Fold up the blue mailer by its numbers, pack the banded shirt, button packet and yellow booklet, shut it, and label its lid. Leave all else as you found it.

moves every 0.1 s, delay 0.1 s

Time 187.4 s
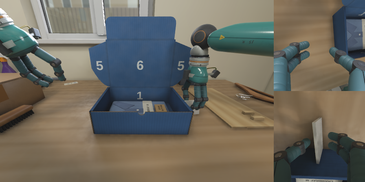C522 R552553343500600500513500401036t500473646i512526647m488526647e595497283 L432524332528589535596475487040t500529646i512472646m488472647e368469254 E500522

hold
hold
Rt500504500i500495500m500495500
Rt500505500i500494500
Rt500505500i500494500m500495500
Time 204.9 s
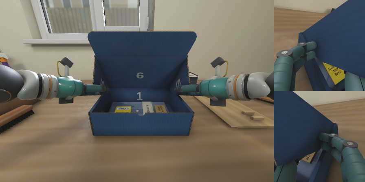C522 R538535338451534580587522543000t500491645i512507645m488509646e606535231 L467537340554536576584476451028t500524646i512480646m488479647e382520244 E500522

Ri500478489m500476487 Lt500509499i500495500m500495500
Lm500501500
Li500502500
Lt500499500m500502500
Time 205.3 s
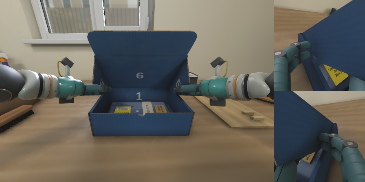C522 R538535338451534580587522544000t500491645i512507645m488509646e606535232 L467537340554536576584476451041t500533645i512475646m488474646e382520244 E500522

Lt500498500
Lt500497500
Lt500496500
hold
Lt500497500
Lt500497501
hold
Lt500498501
L500501500
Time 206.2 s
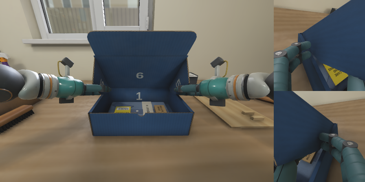C522 R538535338451534580587522544000t500491645i512507645m488509646e606535232 L467537340554536576584476451034t500526646i512475646m488475646e382520244 E500522

L499499492
L498498482e500510481
L495496469e502518465
L490494462e500517456
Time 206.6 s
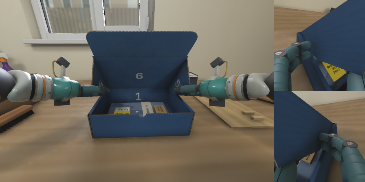C522 R538536338450534580587523544000t500491645i512507645m488509646e606535231 L466536332554536576584476451033t500525646i512475646m488475646e382524236 E500522

L474492471
L460489486499501502500t500504499i500496500m500496500
L465476501494506509500t500513499i500488500m500488500e458436513
L479464512489511517500t500516499i500485500m500485500e464416543
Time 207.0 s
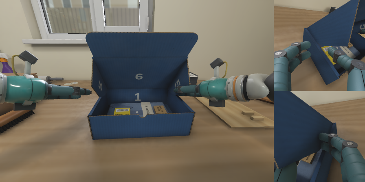C522 R538536338450534580587523544000t500491645i512507645m488509646e606535232 L453530325555542572584479449042t500530645i512471647m488471646e370511229 E500522

L490458517488512520500t500512500i500488500
L496458518488512520500
L500459517487512520500
L501458517487512520500
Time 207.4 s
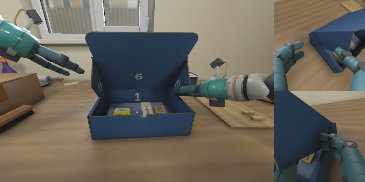C522 R538536338450534580587523544000t500491645i512507645m488509646e606535232 L449512332548569553578494438065t500542645i512460647m488460646e367482251 E500522

L503457517487513520500
L506457517488514521500
L515459516490516521500
L527463513492518520500
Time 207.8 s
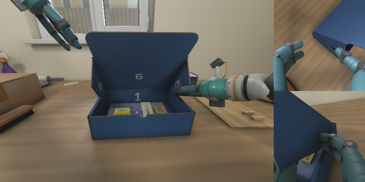C522 R538536338450534580587523544000t500491645i512507645m488509646e606535232 L452494339533589530563503423065t500542645i512459647m488460646e383471274 E500522

L542474508496520517500
L554486504500520512500
L560493502503521509500
L563495501504521507500
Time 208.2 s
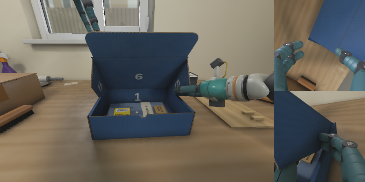C522 R538536338450534580587523544000t500491645i512507645m488509646e606535232 L474486341522596520535511407065t500542645i512459647m488460646e406462291 E500522

L564496500503521507500
L564497499503521507500
L561501496503518505500
L555505492502513503500
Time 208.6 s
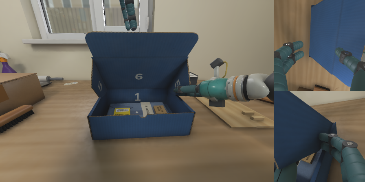C522 R538536338450534580587523544000t500491645i512507645m488509646e606535232 L501485340518597518504517402065t500542645i512459647m488460646e430457297 E500522

L545511486501507502500
L534517482499502501500
L518522481495500500500
L506526482492500499500
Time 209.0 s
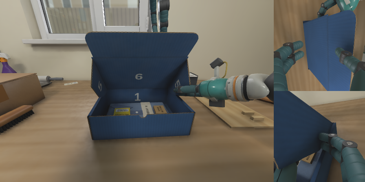C522 R538536338450534580587523544000t500491645i512507645m488509646e606535232 L516492333517598514498514401065t500542645i512459647m488460646e441459298 E500522

Rt500527483m500475486 L500530488491500499500e499523501
L499534494491500500500
L499538502496500500500t500503501
L499538510501500500500
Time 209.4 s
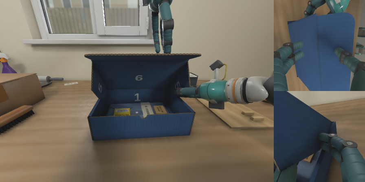C522 R538537338450534580587523545000t500491645i512507645m488509646e605535231 L517505329518598503498503400067t500543645i512459647m488460646e441468298 E500522

L499534518499500500500
L500528523495500500500
R499503501 L500521522t500496500
L500512516t500494500
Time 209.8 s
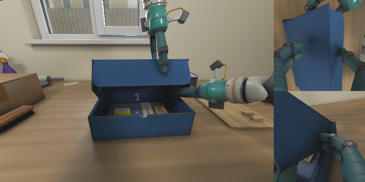C522 R538537338450534580587523544000t500491645i512507645m488509646e606535231 L517516336518598498497498400071t500547645i512459647m488460646e445473298 E500522

L499500501503499500500t500493500
L498491488504499500500t500491500
L498489485506499500500t500491500
R499503500t500520489i500485493m500482491 L498490490507500500500
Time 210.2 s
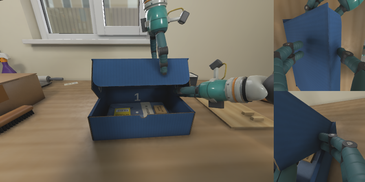C522 R538537338450534580587523544000t500491645i512506645m488509646e606535231 L517513332517598503498503400066t500543646i512459647m488460646e442472298 E500522

R499499500t500506497i500495498m500495498 L498495496504500500500t500494500
R499496500t500499500i500501500m500501500
R499496500t500498500i500502500m500502500 Lt500497500
R499497500499499500500t500497500i500504500m500503500 Lt500499500
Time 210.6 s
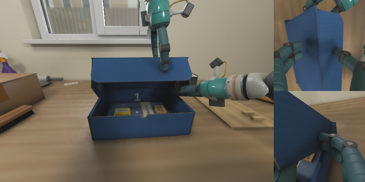C522 R537536338449536579586524545003t500489645i512508645m488511647e606534232 L517512331517598506498506400062t500538645i512459647m488460646e441471298 E500522

Rt500495500i500505500m500504500
Rt500485500i500515501m500513500 Lt500501500
Rt500483500 L499501501t500502500
Rt500485499m500508500
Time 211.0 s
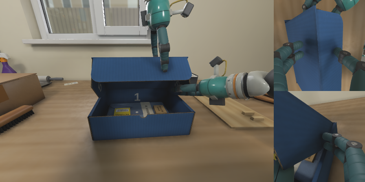C522 R537535338449536578586524545027t500476646i512520646m488521647e607534233 L517511331517598506498506400063t500539645i512459647m488460646e441471298 E500522

Rt500494499 Lt500502500
R500501498t500501500 Lt500502500
R501500491t500504501
R501498481 Lt500502500
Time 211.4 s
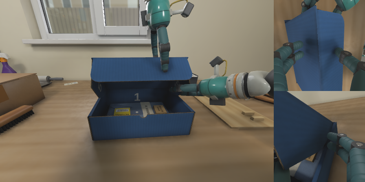C522 R537535337449536578586524545035t500472645i512524646m488524647e607534231 L517511331517598506498506400064t500541645i512459647m488460646e441471298 E500522

R503496468t500502500 Lt500502501
R509494462
R525493470499500500500
R539493485496499501500
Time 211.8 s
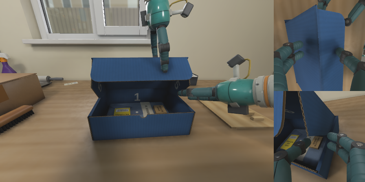C522 R543533323449537578586524545033t500474645i512524646m488524647e613531219 L516511331517598506498506400066t500543646i512459647m488460646e441471298 E500522

R537496503485497504500t500505499i500497499m500496499
R527499517474495506500t500503500i500498500m500498500
R516500525466494507500t500506498i500495499m500495499e519456556 Lt500499500
R508502528462493508500t500499500i500501500m500501500e500471564
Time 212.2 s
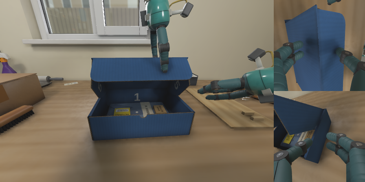C522 R555533327441556558581545538026t500478645i512522646m488521646e627511231 L516511331517598506498506400067t500543646i512459647m488460646e441471298 E500522

R500503529462493508500t500499501i500501501m500501501e484483567
R493503528466493507500i500501501m500501501 Lt500498500
R485504521478495505500
R481505514
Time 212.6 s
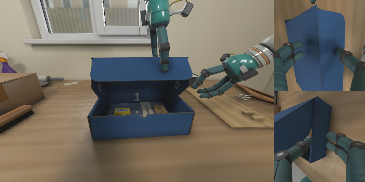C522 R552535338431569522572567519028t500477646i512522647m488522647e618506256 L516511331517598506498506400067t500543646i512459647m488460646e441471298 E500522

R487504507
R495502503 Lt500498499
Lt500498499
hold
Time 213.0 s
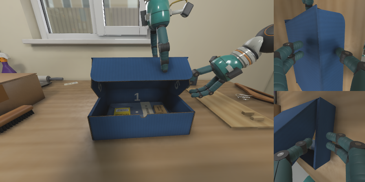C522 R549536340431569521572567518028t500477646i512522647m488522647e616507259 L516511331517598506498506400066t500543645i512459647m488460646e441471298 E500522

R500500500 Lt500497500
hold
R498503501500499500500
R493509503500496500500
R489515504499494500500
R489520505500495500500
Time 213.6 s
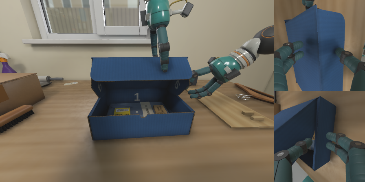C522 R547538341430569518571567521028t500477646i512522647m488522647e613508262 L516511331517598506498506400066t500542645i512459647m488460646e440471298 E500522

R492522504500496500500
R497517502
R499509501 L500503500501499500500
L500508498503495500500
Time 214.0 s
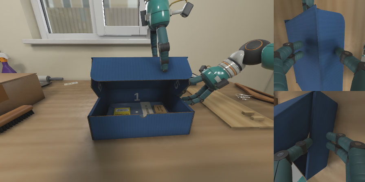C522 R544545342429568515570567524029t500476646i512522647m488522647e610511263 L516511331517598506498506400065t500542645i512459647m488460646e440471298 E500522

R499506499 L499515498503494500500t500498501
R499506499 L500523501503495500500t500498501
Rt500503500 L500525504503496500500
L500520505504498500500
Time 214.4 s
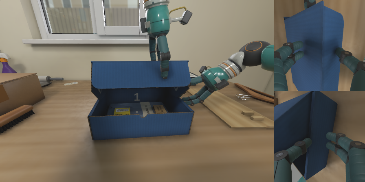C522 R544545342428568515570568524030t500475646i512522647m488522647e610511263 L516518331516598511506510401066t500543646i512459647m488460646e438476298 E500522

L501512505504500500500
Rt500504500 L500507503
Lt500496500
hold
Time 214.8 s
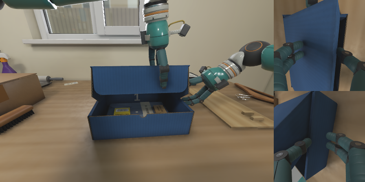C522 R544545342428568515569568524030t500475646i512522647m488522647e610511263 L516522332516598515506514401067t500543646i512459647m488459646e438477298 E500522

Rt500505499 Lm500500501
L500505501502499500500t500496500
L500510499506499500500m500500501
Rt500505499 L500516495510500501500t500495499
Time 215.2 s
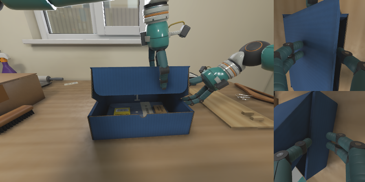C522 R544545342428568515569568524029t500476646i512522647m488522647e610511263 L516524331516597518507518402067t500543646i512459647m488459647e437478298 E500522

L500524490515500501500
L500526488517500501500e492518496
L500521491514500501500m500501500
R500504500 L500515493t500496500
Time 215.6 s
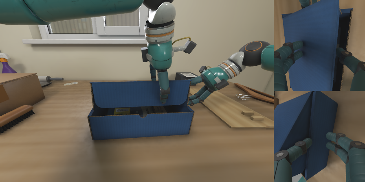C522 R544545342428568515569568524028t500476645i512522647m488522647e610511263 L516532327515591539506539408067t500542645i512458647m488456647e434484296 E500522

R502500500t500505500 L498509493498500500500m500504500
R507493500500501498500 L496506491492500499500t500502500i500496500m500499500
R515483500501501497500t500505499 L495507487486500499500t500502500i500496500
R523474496502502493500t500494500i500506500m500506500 L496510485483500499500t500502500i500497500m500503500
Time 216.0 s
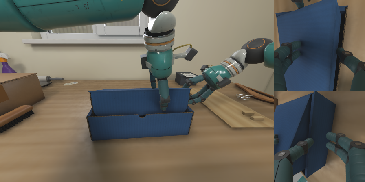C522 R547542342430570516571566524024t500481645i512522647m488522647e612508262 L515535323516594531506530405076t500545645i512453647m488449647e433485296 E500522

R529469489504505486500t500491500 L498514488484500500500t500501500m500506500
R532469482506507480500 L499516492486500500500t500502500i500501500m500508500
R532469479506508476500t500496500 L500515495489500499500
R528473481506508478500t500498500 L500511497493500499500m500508500
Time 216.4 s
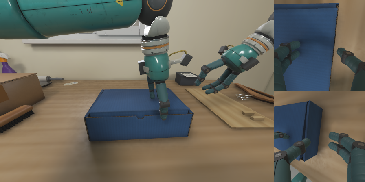C522 R561528335454584528588542520038t500472645i512528647m488527647e625494256 L514541319516598513507512401076t500546645i512453647m488452646e433489295 E500522

R520479487505506484500 L500506498m500507500
R512488492502503490500
R505495497500501496500 L500504499m500508501
R501499500
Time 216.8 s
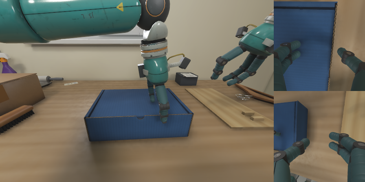C522 R568522331470589534595525516039t500471645i512528647m488528647e629486253 L515541319517598511507510401077t500547645i512454647m488452646e433489295 E500522

hold
R500501500500500500500 Lm500509501
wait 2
Lm500509501
hold
Lm500510501
R500501501
hold
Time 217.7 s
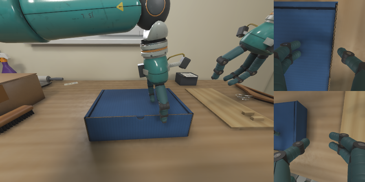C522 R568522331470589534595526516039t500471645i512528647m488528647e629486253 L515541319516598512507511401076t500547645i512454647m488453647e433489295 E500522

hold
hold
R501498508502496496500t500505500i500495500m500494500 L500495498m500510501
R502495518505492492500 L499484498t500497500i500504500m500509500
R504491531508487486500t500505500i500495500 L493469501498496498500t500489500i500512500m500510499
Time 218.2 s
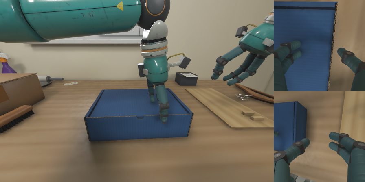C522 R568522334472590535595521521035t500473645i512526647m488525647e627486256 L514540319516598511507510401073t500547645i512454647m488460647e433487295 E500522

R506489540511482481500m500497499 L482461502499491497500i500512500m500511499
R506489545512480479500t500509497i500493498m500492497 L463464503499481494500t500488500i500512500m500505500
R506489546513479478500t500503499i500498499m500497499 L446471504498472492500t500495500i500505500m500505500
R506489545513479478500t500507498i500494499m500495499 L438476504497468490500t500495500i500505500m500503500
